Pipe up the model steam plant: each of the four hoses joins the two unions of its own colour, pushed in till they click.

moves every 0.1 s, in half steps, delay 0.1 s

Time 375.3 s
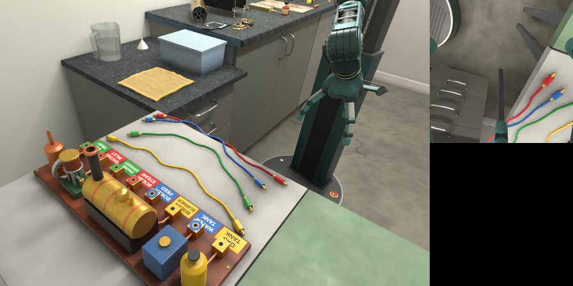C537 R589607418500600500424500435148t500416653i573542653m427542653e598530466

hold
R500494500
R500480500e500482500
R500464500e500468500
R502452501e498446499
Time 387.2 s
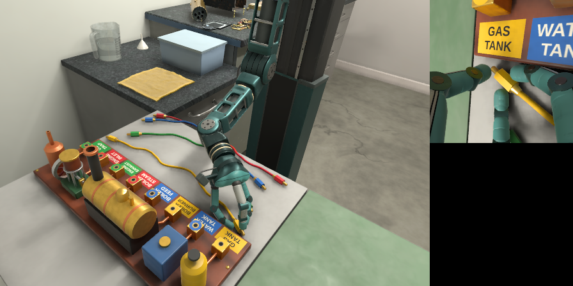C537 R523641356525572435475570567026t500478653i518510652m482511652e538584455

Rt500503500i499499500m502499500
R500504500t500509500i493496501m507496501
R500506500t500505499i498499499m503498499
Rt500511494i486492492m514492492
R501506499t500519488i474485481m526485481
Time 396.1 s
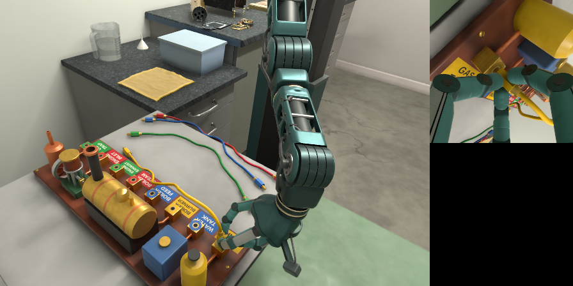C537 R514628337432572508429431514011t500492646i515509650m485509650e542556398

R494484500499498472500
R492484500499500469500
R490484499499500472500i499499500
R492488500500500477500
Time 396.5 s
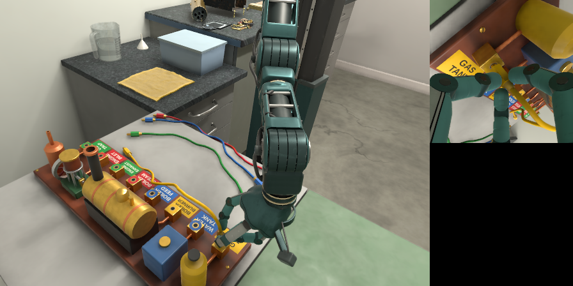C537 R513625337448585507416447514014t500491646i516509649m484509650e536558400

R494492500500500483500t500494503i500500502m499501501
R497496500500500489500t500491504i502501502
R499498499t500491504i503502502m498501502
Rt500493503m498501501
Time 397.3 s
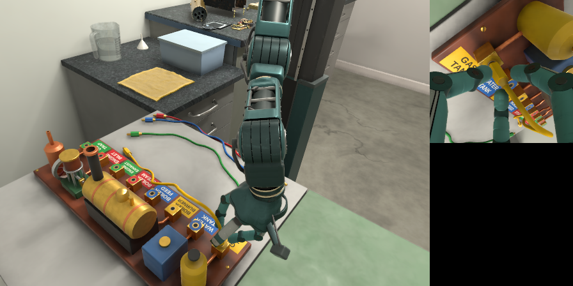C537 R512624336456589507412455514023t500480653i517510653m482510653e533557400

Rt500505500i495497500m505497500
Rt500505500i495497500m505497500
Rt500505500i496497500m505497500
R500498500t500505500i495497500m505497500
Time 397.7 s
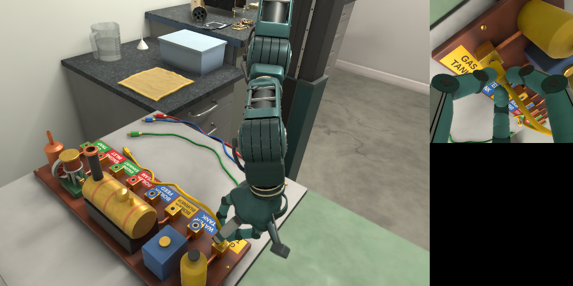C537 R512624337455589507412455514012t500487653i512507653m488507653e533557400

Rt500505500i499500500m501500500
R500500503t500505497i492495495m508495495
R499502501t500516490i477487484m523487484
Rt500523485i470483477m530483477
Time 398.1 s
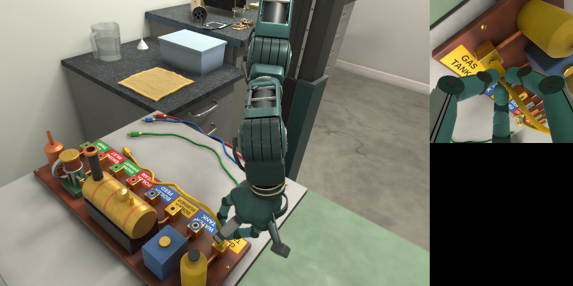C537 R512624337456589507412455514007t500490652i511506652m489506653e533558400

R500506500t500521487i471483478m529483478
R503510500i472484479
R504518501501500499500t500521487i472484478m529484478
R504524501t500524484i469482473m531482473
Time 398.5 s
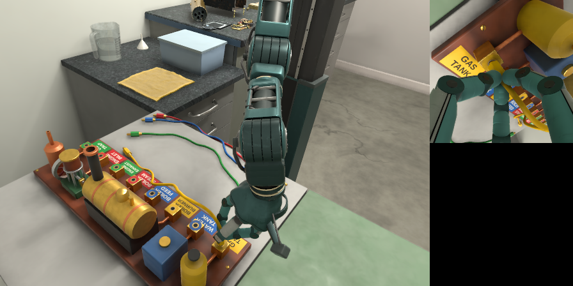C537 R512624337455589507412455514003t500491651i509505652m491505652e533557400

R503530503504500499500t500526482i466480470m534480470
R503536503t500527480i465480467m535480467
R500538503504500496500
R500536503t500527481
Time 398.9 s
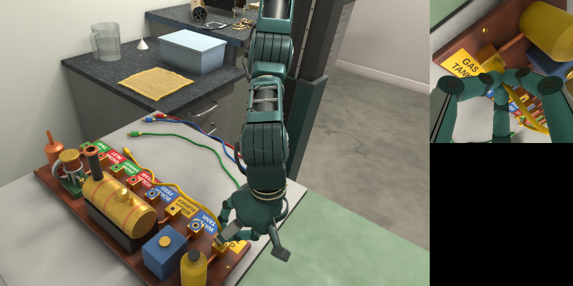C537 R513625337455589508412454514003t500492650i509505652m491505652e533555398

hold
R500534503
R500526503503498497500
R500516503501498499500
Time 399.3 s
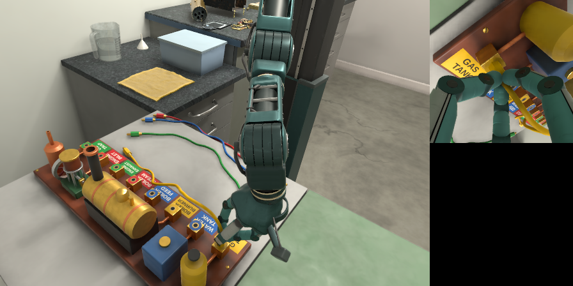C537 R513625337455589507412454514003t500492650i509505652m491505652e533555398

R500508503
R500504503499500499500
R500502503
hold
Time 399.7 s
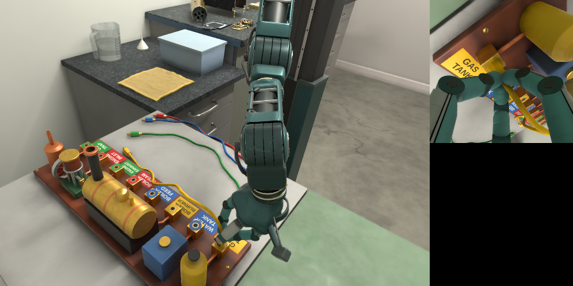C537 R513625337455589507412454514002t500494650i509505652m491505652e534558400

hold
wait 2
R499502501t500520486i467481471m533481471
Rt500505495i483490487m517490487
R503500503503492503500t500487502i503502498m496502498
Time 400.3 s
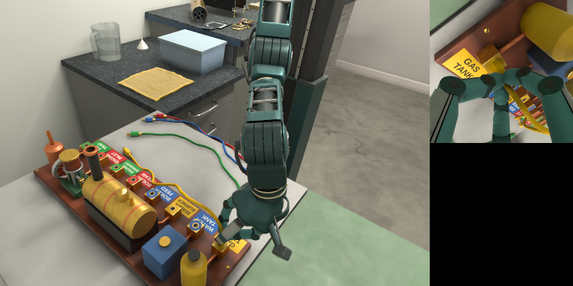C537 R513625337455589507412455514002t500495649i510506652m490505652e533558400

R510496504504484507500t500480504i511507501m488507501
R521492504507476513500t500478505i512507501m487507501
R526488505507470515500t500490502i510506501
R528488508509468517500t500498500i504502500m497502500
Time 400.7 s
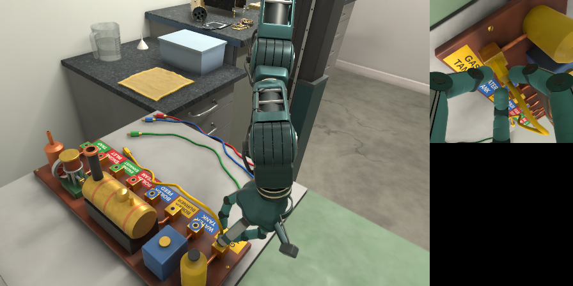C537 R516624337449586504414449500031t500475653i520512652m480512652e537559401

R527490509509468517500i500500501
R524492512512468517500t500501500i499499500
R522494515512468517500
R520494519512468517500
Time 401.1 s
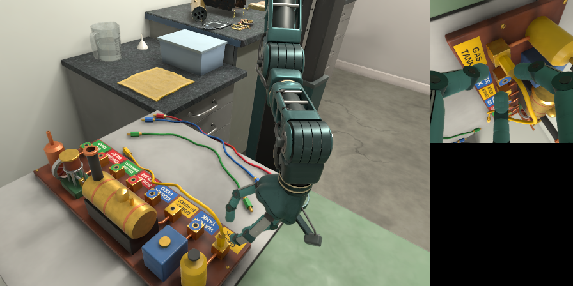C537 R521622339439579496424440477034t500475652i522513653m478513652e543562404

R515498525510468515500
R508502530512468517500
R499508533513468515500
R489512537513468515500
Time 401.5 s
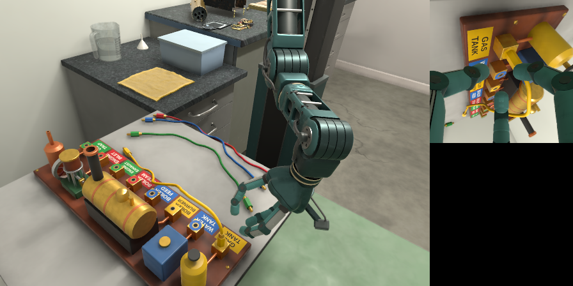C537 R523621344432572486440434455033t500475652i521512652m478513652e547568411

R480516541513468515500
R468520544513468515500
R458522546514468514500
R451522550517470514500
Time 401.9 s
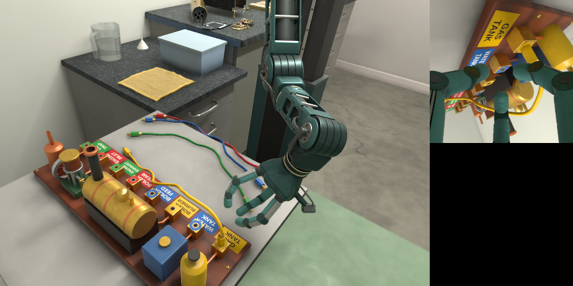C537 R518625353429566476460434436033t500475652i521512652m478513652e546575423

R447520552519470512500
R443516553520470511500
R440512553521470509500
R440508556524472509500
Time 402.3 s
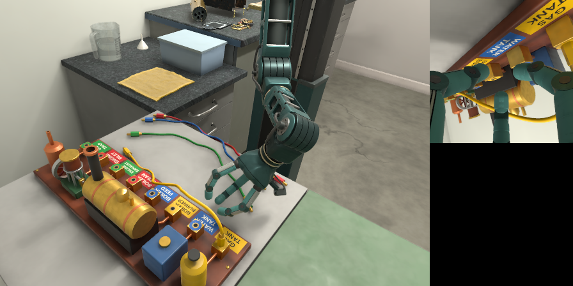C537 R507629364430564469481442421033t500475652i521512652m478513652e543580435

R443506556526474508500
R446502556527476509500
R447500555528478508500
R449498553530480507500
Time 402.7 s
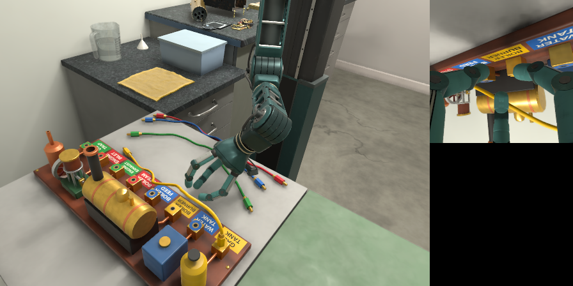C537 R494630376432566468501458409033t500475652i521512652m478513652e541582444

R449496550531480505500
R450494552534480505500
R451494550534482505500
R450496549534482505500
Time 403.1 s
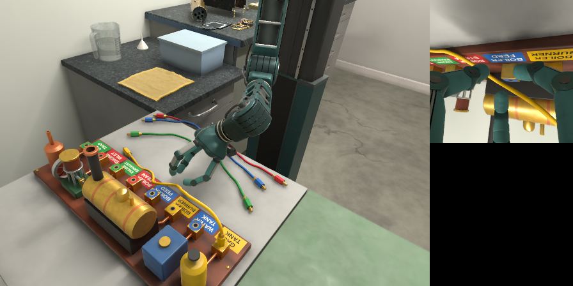C537 R484629387434571475516480403033t500475652i521512652m478513652e540583449

R449496545533482504500
R450498543533484504500
R450498543534484505500
R450500541534482505500
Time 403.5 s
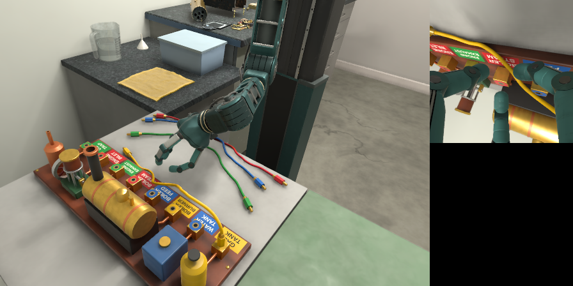C537 R473628397435574484529504404033t500475652i521512652m478513652e539583451

R450500538533482504500
R450502538533482504500
R451504536533482504500
R453506532533484504500
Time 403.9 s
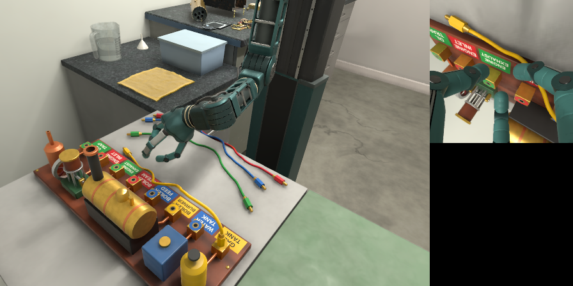C537 R462628405435576493541528413033t500475652i521512652m478513652e538583452

R454506531533484504500
R458506529534482502500
R464508526534482502500
R468510522533484504500
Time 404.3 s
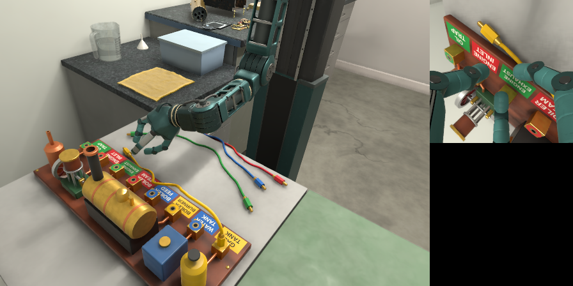C537 R452630412434575504551548429033t500475652i521512652m478513652e536583451

R471512519533484504500
R476512516534484502500
R483514512534484502500
R489514509534482502500
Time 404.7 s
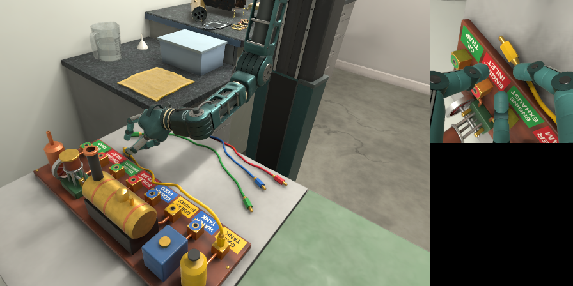C537 R447632417432572514557564449033t500475652i521512652m478513652e534583449

R492514506533482504500
R497514503528484502500
R500512500524488501500
R500508500518490501500
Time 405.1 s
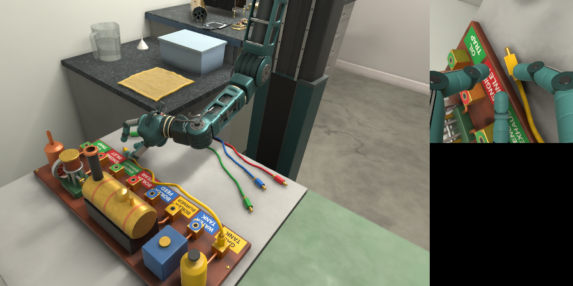C537 R445635418429567522561574472033t500475652i521512652m478513652e533583448

R500506500513492501500
hold
hold
hold
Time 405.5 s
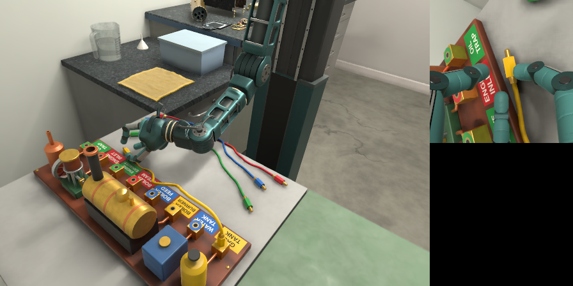C537 R445636418427564524561577481033t500475652i521512652m478513652e533583448

R494496506497502494500
R489494512494504489500
R485494516493508482500
R482496519492510476500
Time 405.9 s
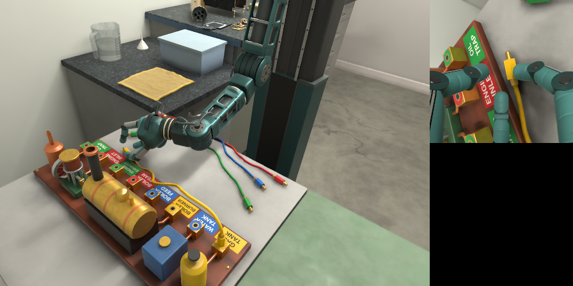C537 R444636419431569523565572478033t500475652i521512652m478513652e533583449

R482500516490510473500
R486508512490510473500
R492512506491508478500
R499510501494504486500
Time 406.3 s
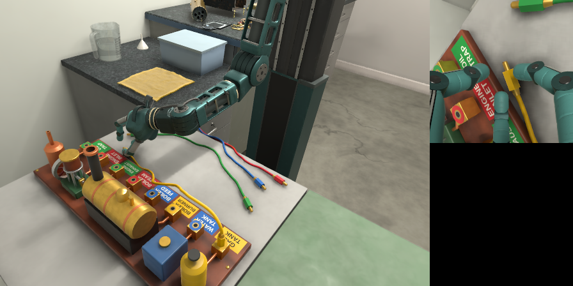C537 R441637422448582523576557468033t500475652i521512652m478513652e530582448

R504506501500502500500
R510504504506502511500
R517506505510500521500
R521508507512500528500
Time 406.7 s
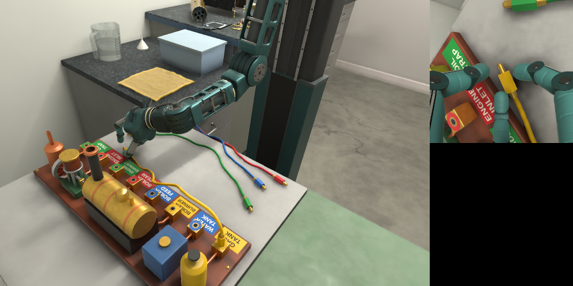C537 R442638423447581524574559467033t500475652i521512652m478513652e531582448

R523508508513500532500m501500501
R521510507513500529500
R513514504509500517500
R501514499504500507500
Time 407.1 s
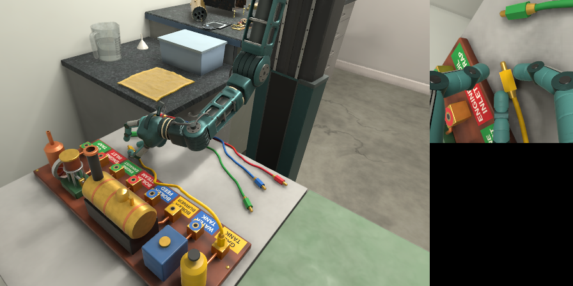C537 R446639425431565531560576473032t500475652i521512652m479512653e532582447

hold
hold
hold
R496504501t500505500i496498500m505497500
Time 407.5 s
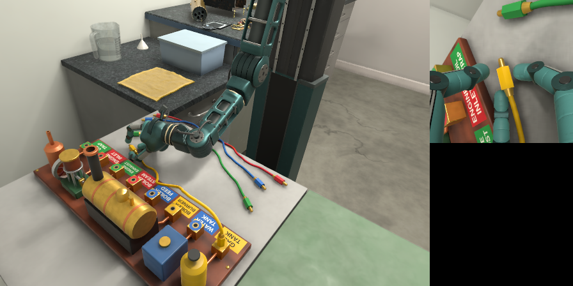C537 R446641424430564531559577474032t500475652i521512652m480512653e531582446

R490504502
R492504500t500505500m505497500
Rt500504500i497498501
Rt500503499i497498499m504498498
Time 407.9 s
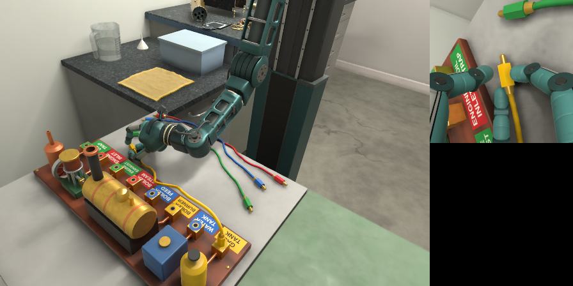C537 R445641424430564532559577474022t500481652i517510652m484509653e530581445

Rt500509496i488493494m513492493
Rt500514492i480489488m521488487
Ri482489489
Rt500506497i483490490m517490490
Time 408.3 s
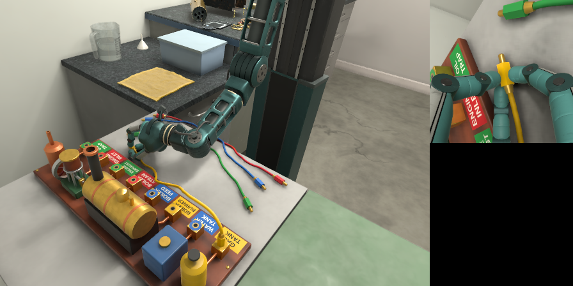C537 R445641424430564532559577474009t500494646i516509652m488507651e530581445

Rt500497502i488493494m511494494
Rt500492505i493496497m506497498
hold
R500502500i493496497
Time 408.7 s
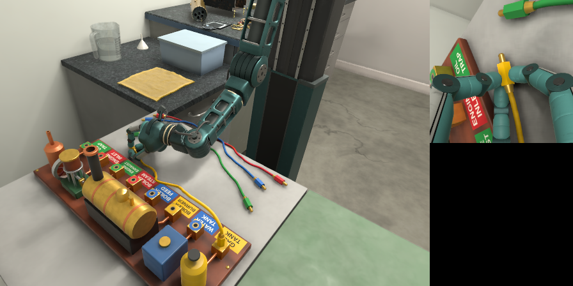C537 R445641424430564532559577474014t500488650i516509652m487508652e530581445

Rt500500501m508496496
Rt500502499i491495496m509495495
Rt500503499i490494496m510494495
Rt500503499i488493495m511494495
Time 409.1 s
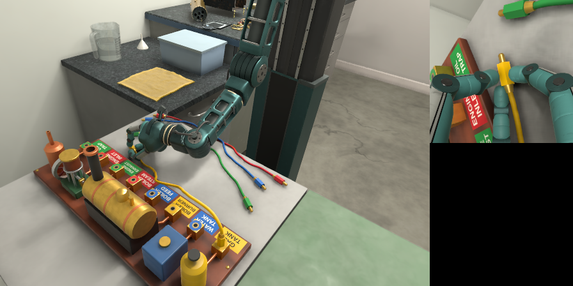C537 R445641424430564532559577474013t500489650i516509652m487508652e530581445

R500500500t500502499i489494495
Rt500498501i492496497m507496497
Rt500498501m508496497
hold
Ri491495496m508495496
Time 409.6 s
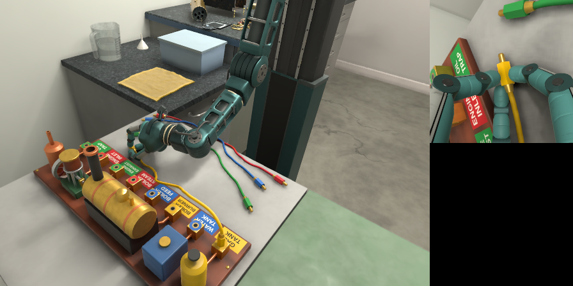C537 R445641424430564532559577474014t500489650i516509653m487508653e530581445

Rt500501499i490494495m510494495
Rt500502499i489494495
R501496501501498501500t500503499i488493494m512493494
R506488503503498506500t500503499i487492493m513493493
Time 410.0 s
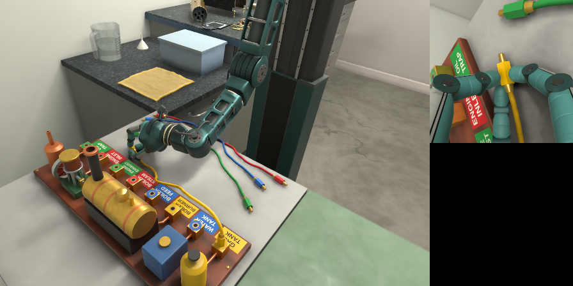C537 R445641424430564531559577474012t500490649i516509653m487507653e530582445

R513478504506494511500t500500501i490494495m509495495
R517470505509490514500t500498501i492495496m507496496
R520474502512486520500
R518482498515484522500i491495496
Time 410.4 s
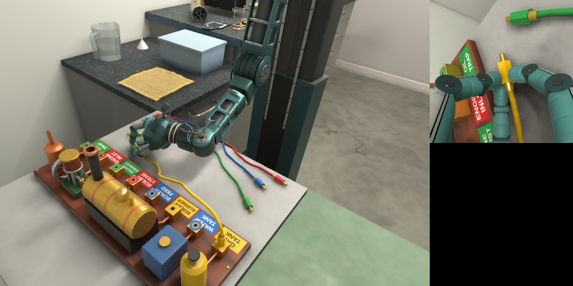C537 R447636425423557531553582481011t500491650i516509653m488507652e535583450

R517500497516482521500
R514516497515482520500
R508526497509486514500
R504528499506492508500
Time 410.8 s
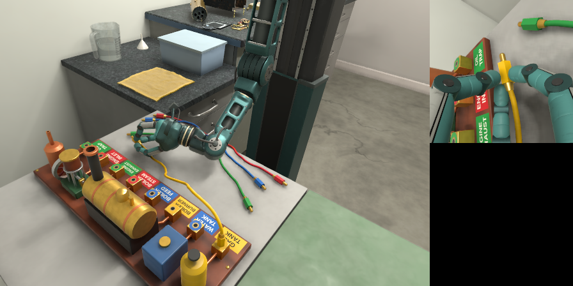C537 R451636424412541525542591497012t500490650i516509653m488507652e534583448

R503522500503496503500
R501516501501498501500
R500510500
Rm507496497
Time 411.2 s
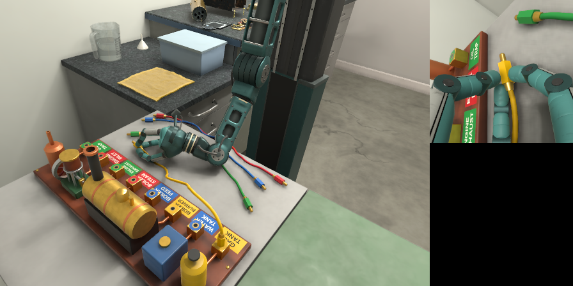C537 R451640424410538523539592500012t500490650i516509653m488507652e531581443

R500502500500500500500
hold
hold
hold
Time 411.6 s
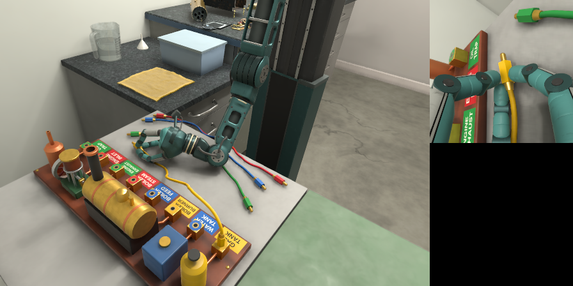C537 R451641424410538523539592499011t500490650i516509653m489507652e531581443

Rt500498501i493496497m505497497
Rt500493502i498499498m499501499
Rt500489502i502501499m493504500
Rt500490501i503502499m492505500
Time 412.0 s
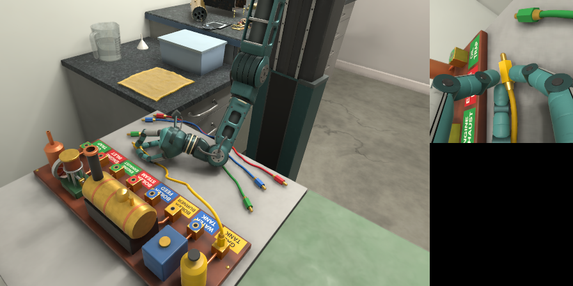C537 R451641424410538523539592499016t500486651i517510653m488507652e531581443

Rt500494501m491505501
Ri502501500m490506502
Rm489506502
Rm489507502
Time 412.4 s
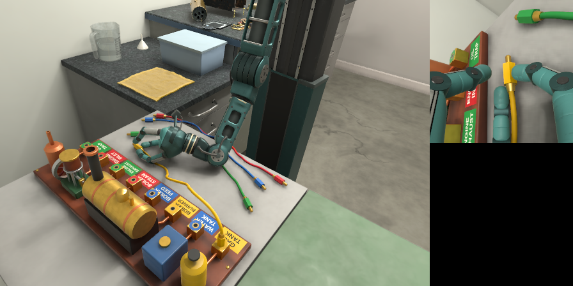C537 R451640424410538523539592499025t500477652i520511652m486508651e531581443

Rm488507503
Rm488507503
Rm487507504
Rm487508504
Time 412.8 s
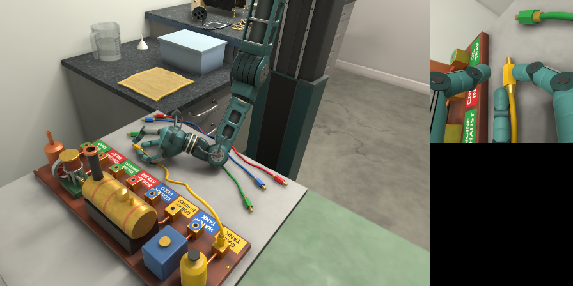C537 R451640424410538523538592499027t500477653i520512652m484509650e531581443

Rm486508504
Rm486508504
R500504500m486508504
R500502500m485508504
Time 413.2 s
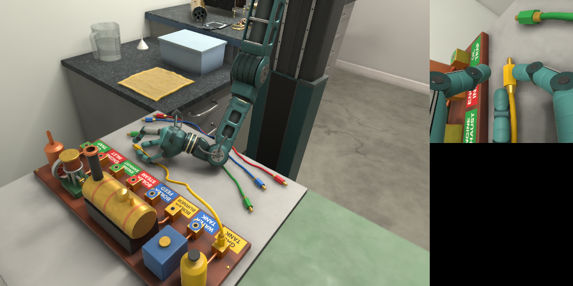C537 R451640424410538523538592499028t500477653i520512652m482510652e531581443

R500496497
R500490497
R500490500
R500494500m496503501
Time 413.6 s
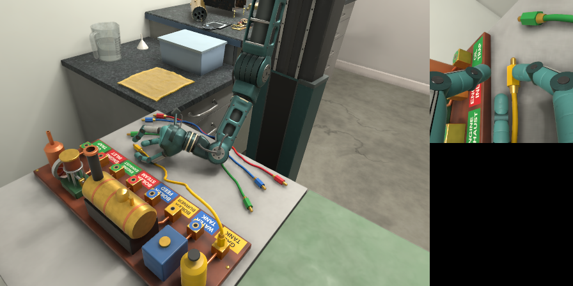C537 R451638424410538523539592499037t500477653i520512652m471517655e533582447

Rm500500501
R500498500m508495498
Rm510494497
Rm509495497
